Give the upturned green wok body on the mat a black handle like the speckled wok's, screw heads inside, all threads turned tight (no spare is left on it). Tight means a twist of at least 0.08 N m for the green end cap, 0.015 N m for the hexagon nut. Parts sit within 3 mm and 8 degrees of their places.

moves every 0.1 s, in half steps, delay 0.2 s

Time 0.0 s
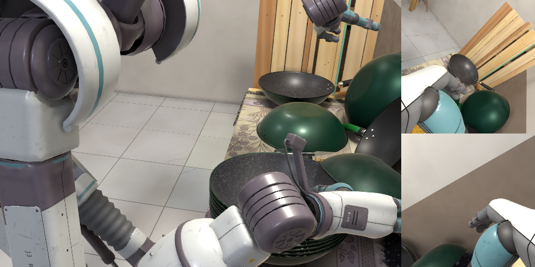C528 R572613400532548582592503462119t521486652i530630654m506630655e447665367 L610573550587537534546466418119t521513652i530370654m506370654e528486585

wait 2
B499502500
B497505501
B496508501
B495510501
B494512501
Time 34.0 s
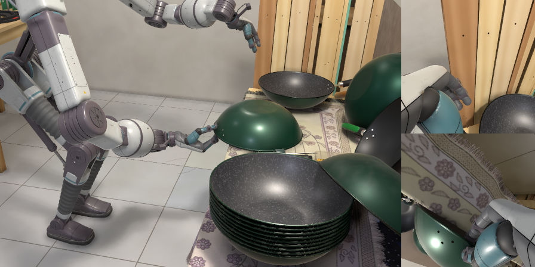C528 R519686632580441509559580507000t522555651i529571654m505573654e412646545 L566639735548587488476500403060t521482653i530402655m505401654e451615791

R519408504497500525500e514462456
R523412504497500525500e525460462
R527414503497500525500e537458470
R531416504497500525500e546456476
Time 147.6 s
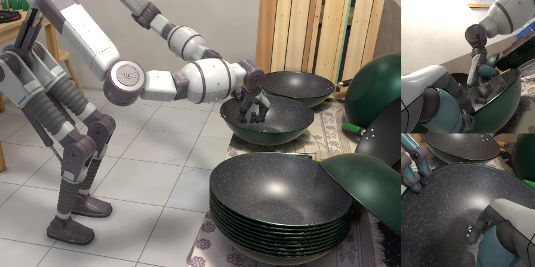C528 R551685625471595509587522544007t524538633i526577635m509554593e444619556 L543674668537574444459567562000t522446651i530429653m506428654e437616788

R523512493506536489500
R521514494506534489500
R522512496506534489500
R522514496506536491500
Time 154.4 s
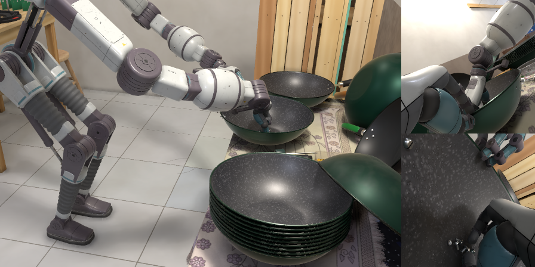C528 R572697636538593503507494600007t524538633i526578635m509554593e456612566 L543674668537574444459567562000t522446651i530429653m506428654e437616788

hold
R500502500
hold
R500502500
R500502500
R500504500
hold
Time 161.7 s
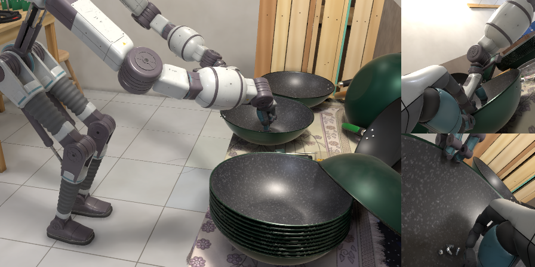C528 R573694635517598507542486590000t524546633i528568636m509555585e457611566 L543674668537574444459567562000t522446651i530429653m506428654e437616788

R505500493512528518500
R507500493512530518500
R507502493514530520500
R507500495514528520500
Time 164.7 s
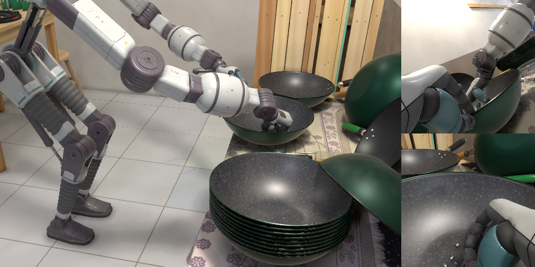C528 R575698631483588544596505527000t524546633i528568636m509555585e458611569 L543674668537574444459567562000t522446651i530429653m506428654e437616788

R500502500
R500504500
R500504500
hold
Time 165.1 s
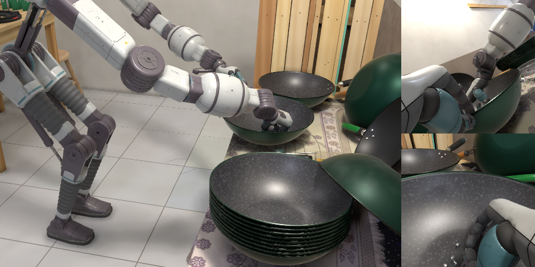C528 R575699631483588544596505527000t524546633i528568636m509555585e458611569 L543674668537574444459567562000t522446651i530429653m506428654e437616788

R500502500
R500504500
hold
R500500500
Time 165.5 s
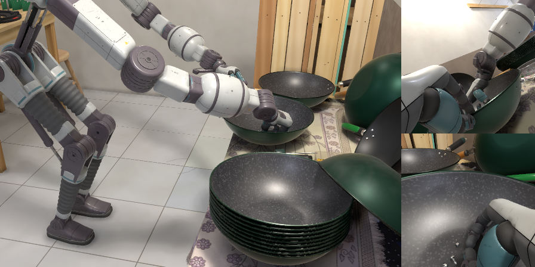C528 R575699631483588544596505527000t525546633i528568636m509555585e458611570 L543674668537574444459567562000t522446651i530429653m506428654e437616788

hold
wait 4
Rt500501500i500498499
Ri500499500
Rt500499500i500501500
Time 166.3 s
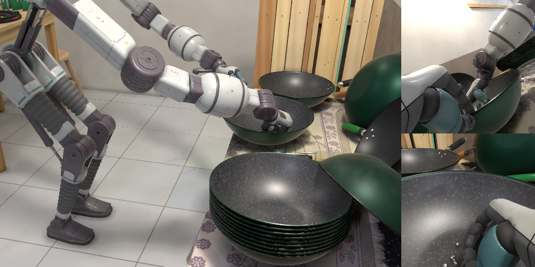C528 R575699631483588544596505527000t525546633i528568636m509555585e458611569 L543674668537574444459567562000t522446651i530429653m506428654e437616788

R500500500
Rt500498500i500502500
Rt500498500
Rt500496500i500504500
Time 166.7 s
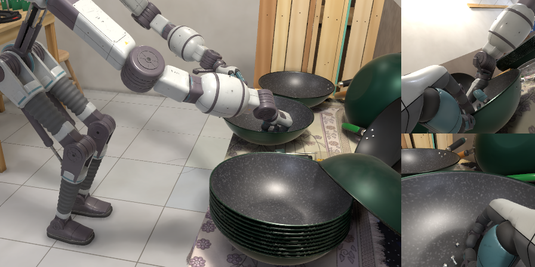C528 R575699631483588544596505527000t524545633i528569636m509555585e458611569 L543674668537574444459567562000t522446651i530429653m506428654e437616788

Rt500493500i499508500m500500503
Rt500493500m500500505
Rt500496500m500500506
Rt500499500i499503500m500500505
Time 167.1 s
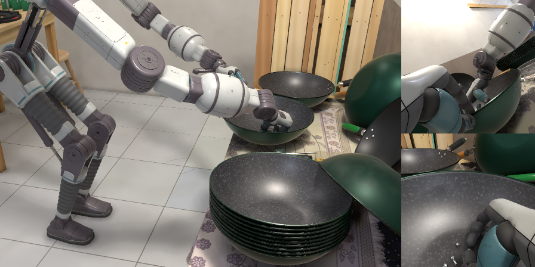C528 R575699631483588544596505527005t524539633i527576636m509555587e458611569 L543674668537574444459567562000t522446651i530429653m506428654e437616788

Rt500501500
Ri499502499
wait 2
Ri500499500
R500498500
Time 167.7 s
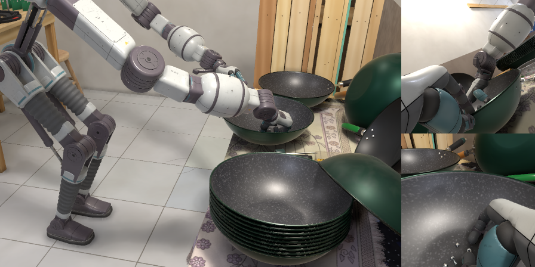C528 R575699631483588544596505527008t524539633i526579635m509555592e458611569 L543674668537574444459567562000t522446651i530429653m506428654e437616788

R500492500
R500484498
R502476491
R504476487
R502486489
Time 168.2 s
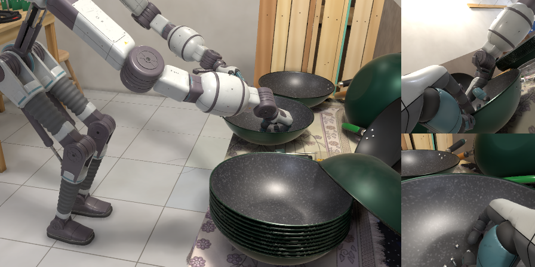C528 R575696631483588543596505527007t524539633i526578635m509555592e458610567 L543674668537574444459567562000t522446651i530429653m506428654e437616788

hold
hold
R499500504497486495500t500499500i500501500
R497498507492472489500t500496500i500504500
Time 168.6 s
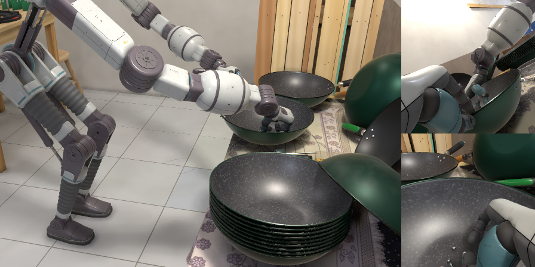C528 R576694629483588544596505527007t524539633i526578635m509555592e458610566 L543674668537574444459567562000t522446651i530429653m506428654e437616788

R498498509489468488500
R497498507489468486500
R495498507489466486500
R495498505487466488500
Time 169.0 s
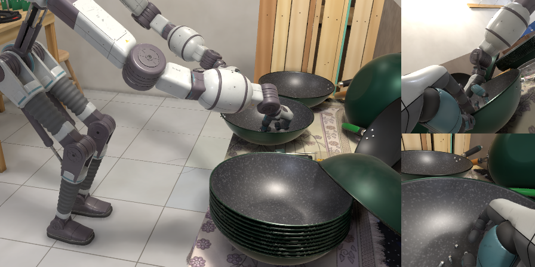C528 R575694631483593533588499548012t524535633i526581635m509555592e460609569 L543674668537574444459567562000t522446651i530429653m506428654e437616788

R495498507487468488500
R493500507489468488500
R493500507489468488500
R495498507489466488500
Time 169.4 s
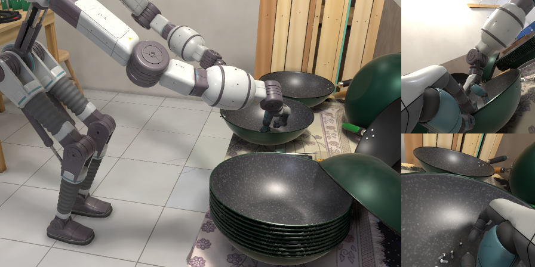C528 R574694631485597521573496568013t524535633i526582635m509555592e462607573 L543674668537574444459567562000t522446651i530429653m506428654e437616788

R495498507489466488500e515484513
R495500507489468488500
R493500507489468488500
R493500507489468488500
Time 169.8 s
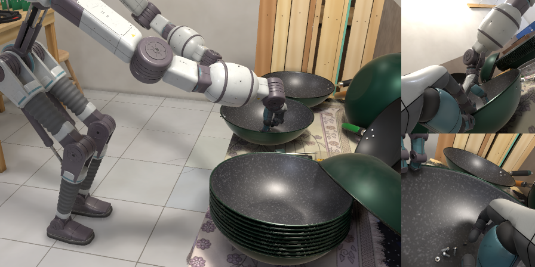C528 R573694632491599510553496584013t524535633i526582635m509555592e465605575 L543674668537574444459567562000t522446651i530429653m506428654e437616788

R495504505489468488500
R495510503490472490500
R496508503493484493500
R498502502498494498500
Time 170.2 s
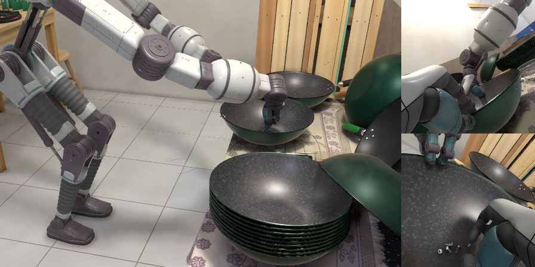C528 R572695633499600502532499595013t524535633i526582635m509555592e467604578 L543674668537574444459567562000t522446651i530429653m506428654e437616788

hold
hold
R494500501
R487502505
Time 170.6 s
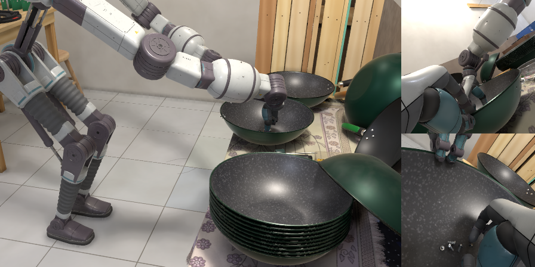C528 R572695634500600501529499596013t524535633i526582635m509555592e467604579 L543674668537574444459567562000t522446651i530429653m506428654e437616788

R483506505
R485508505
R490512502
R496514501
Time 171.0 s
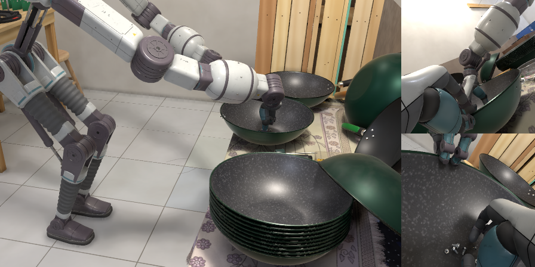C528 R569696634500600500530500596013t524535633i526582635m509555592e464606576 L543674668537574444459567562000t522446651i530429653m506428654e437616788

R498510500
hold
hold
hold
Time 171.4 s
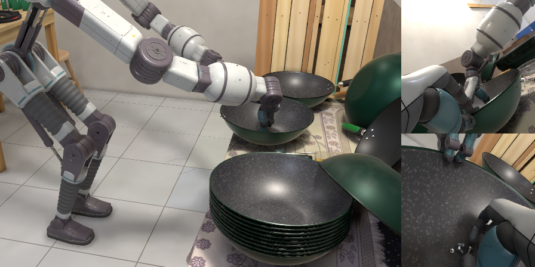C528 R568698635500600501530499596013t524535633i526582635m509555592e464607577 L543674668537574444459567562000t522446651i530429653m506428654e437616788

R502500500
R502502500
R500502500
hold
R500502498
R500504500
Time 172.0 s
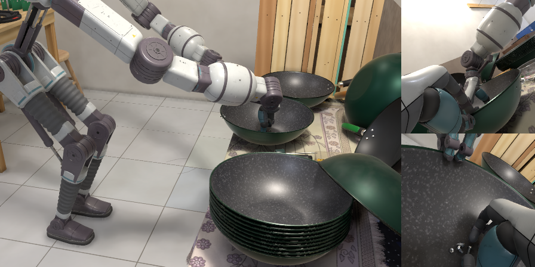C528 R568698635500600501530499596013t524535633i526582635m509555592e464607577 L543674668537574444459567562000t522446651i530429653m506428654e437616788

hold
R500502500
R500502500
R500504500
Ri499500501
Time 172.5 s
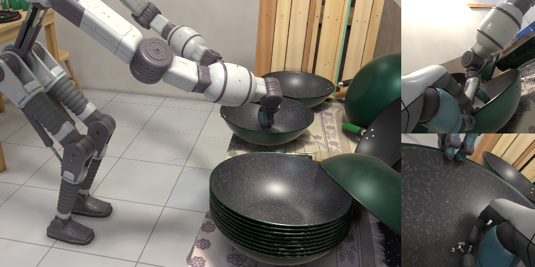C528 R568699635500600501530499596013t524535633i526582635m509555592e464607577 L543674668537574444459567562000t522446651i530429653m506428654e437616788

R500500500
hold
Ri499501501
hold
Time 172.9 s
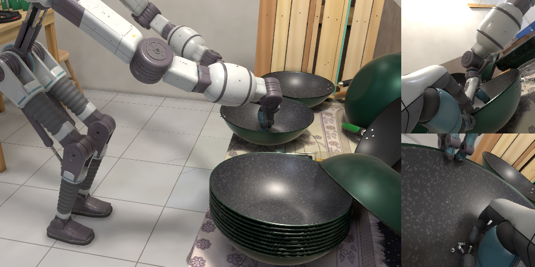C528 R568699635500600501530499596013t524535633i526581635m509555592e464607577 L543674668537574444459567562000t522446651i530429653m506428654e437616788

hold
Ri499502501
hold
R502502500502500500500
R504500499
R502502502
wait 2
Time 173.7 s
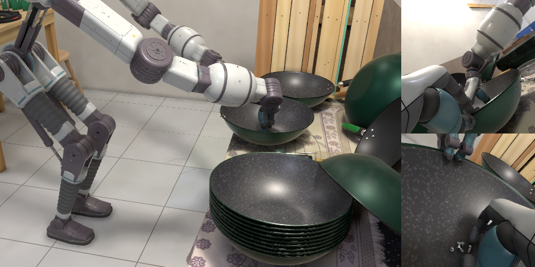C528 R569699635500600502529498596013t524535633i526582635m509555592e464607578 L543674668537574444459567562000t522446651i530429653m506428654e437616788

Rt500501500i500500501
Rt500505500i501496500 Lt503485494
Ri501495500
Ri501495500
R500502500i500495500
Ri500495500
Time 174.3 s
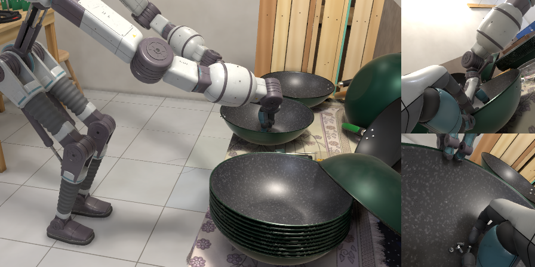C528 R569699635500600502530498596006t524539633i527577635m509555592e464607578 L543674668537574444459567562000t522446651i530429653m506428654e437616788

Rt500502500i500496500
Rt500503500i501496501
Rt500504500i501496501
Rt500499500i500500501
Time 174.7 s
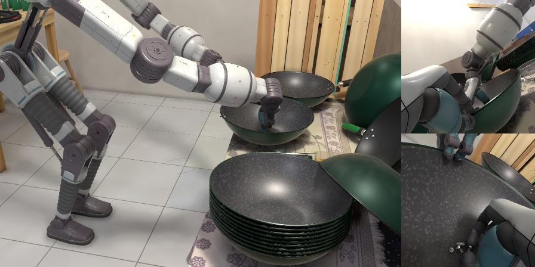C528 R569699635500600502530498596002t524541633i527572635m509555592e464607578 L543674668537574444459567562000t522446651i530429653m506428654e437616788

Rt500501499i500499499m500500499
Rm500500496
Rt500504499i500497499
Rm500500496
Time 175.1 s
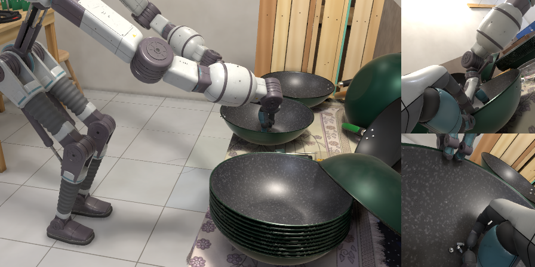C528 R569699635500600502530498596001t524541633i527571635m509555592e464607578 L543674668537574444459567562000t522446651i530429653m506428654e437616788

Rm500500496
Rt501503499m500500496
Rm500500496
R500500500
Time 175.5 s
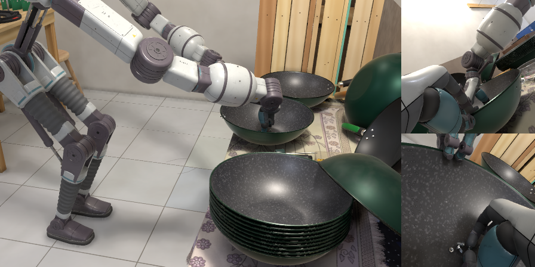C528 R569699635500600502530498596000t524542633i527571635m509555586e464607578 L543674668537574444459567562000t522446651i530429653m506428654e437616788

R500498500
R500492500
R500488500
R500490500
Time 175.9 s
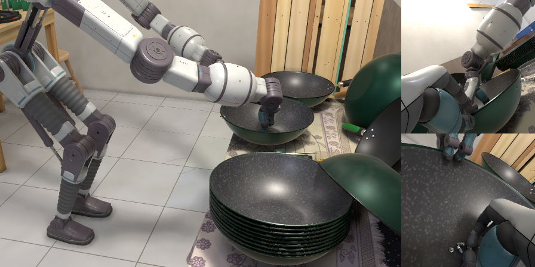C528 R569698635500600502530498596000t524542633i527570635m509555583e464607577 L543674668537574444459567562000t522446651i530429653m506428654e437616788

hold
R500500500502500500500
hold
hold
